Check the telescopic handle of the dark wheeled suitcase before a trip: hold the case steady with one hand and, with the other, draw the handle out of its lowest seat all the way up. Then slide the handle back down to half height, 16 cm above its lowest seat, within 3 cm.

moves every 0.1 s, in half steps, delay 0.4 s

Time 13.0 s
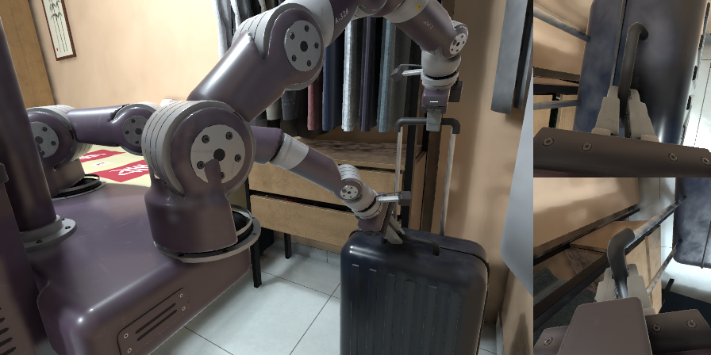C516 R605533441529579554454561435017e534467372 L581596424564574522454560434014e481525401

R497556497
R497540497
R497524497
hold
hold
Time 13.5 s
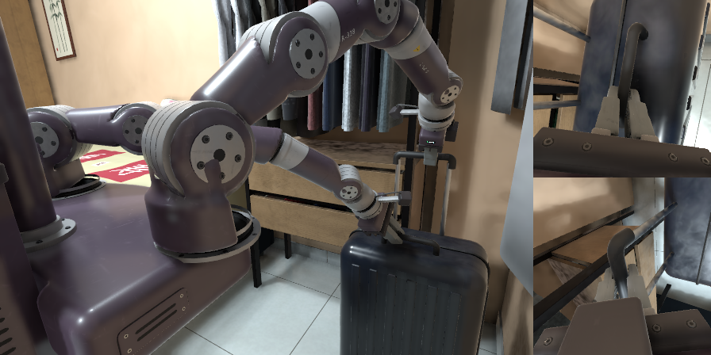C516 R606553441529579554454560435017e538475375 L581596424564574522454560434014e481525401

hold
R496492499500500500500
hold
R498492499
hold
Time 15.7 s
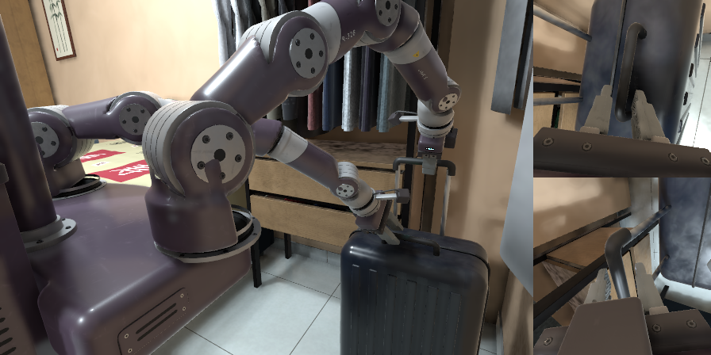C516 R604552438529580553454560434035e536472373 L578592423564574523454560434029e480514400

R480448466 L457454484e459462491
R483458472 L466462487e467472491
R488472484498498501500 L477474492e479482494
R494486492 L488488497e492492498
Le500498500
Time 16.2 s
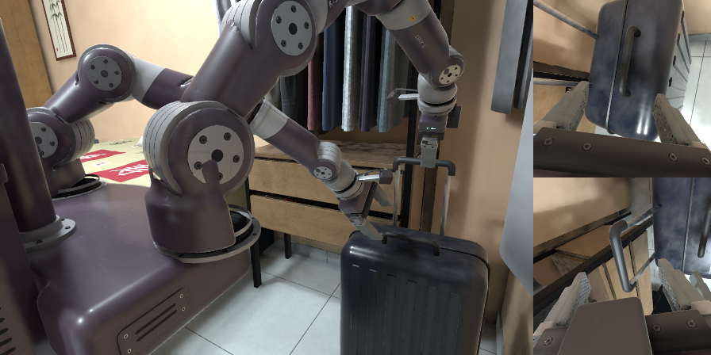C516 R599538429529580553454560435094e529459365 L566578419564573523454560435094e468501398

R498500499
hold
hold
hold
L498496499
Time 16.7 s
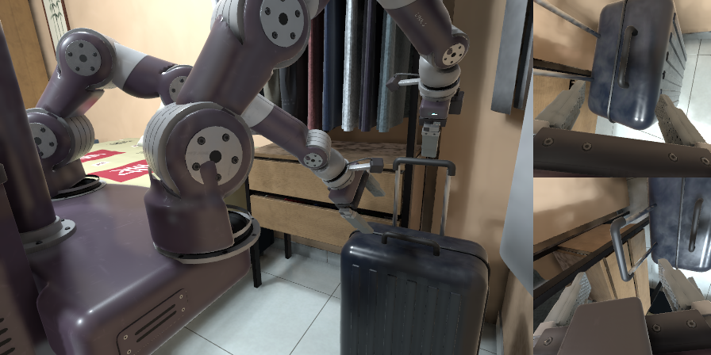C516 R597534426528580552454559434094e527457364 L562574417563574523454560435094e465499397

hold
hold
hold
hold
hold
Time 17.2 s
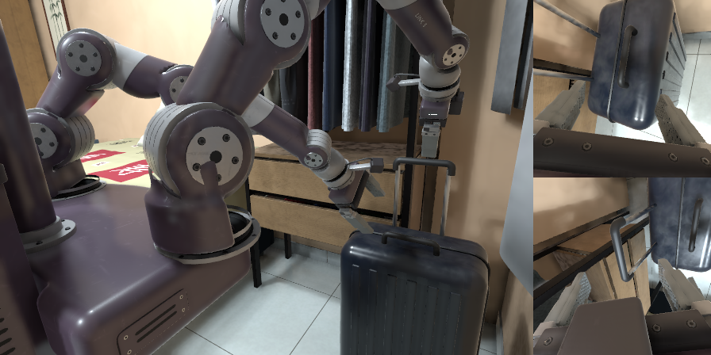C516 R597534426528580552454559434094e527457364 L562574417563574523454560435094e465499397

hold
hold
hold
hold
hold
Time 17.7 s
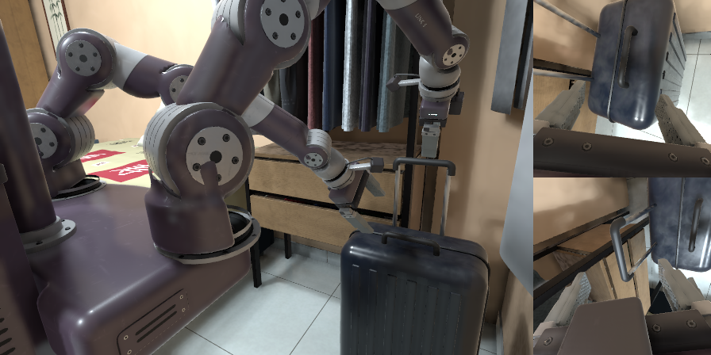C516 R597534426528580552454559434094e527457364 L562574417563574523454560435094e465499397

done
